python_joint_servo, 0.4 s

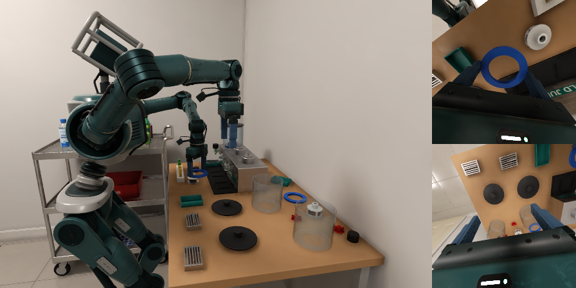R joints 139 47 -124 99 -59 91 -138, 439 -258 321, 0 0 -100, 0 100 0, 110. L joints 100 27 -110 114 92 -72 45, 372 68 97, -1 0 -100, 65 76 -1, 94. Torso joints 359. Base. Camera 265 -1005 504, 17 95 -25, 98 -18 0
right.servo_j([2.421, 0.827, -2.157, 1.723, -1.026, 1.589, -2.409])
right.gripper.move(0.110)
left.servo_j([1.744, 0.468, -1.922, 1.995, 1.612, -1.256, 0.788])
left.gripper.move(0.094)
torso.move(0.359)
base.move(0.000, 0.000, 0.000)

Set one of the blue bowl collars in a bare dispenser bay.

right.servo_j([2.422, 0.827, -2.157, 1.722, -1.026, 1.590, -2.409])
left.servo_j([1.813, 0.567, -1.871, 1.786, 1.745, -1.370, 0.697])
left.gripper.move(0.088)
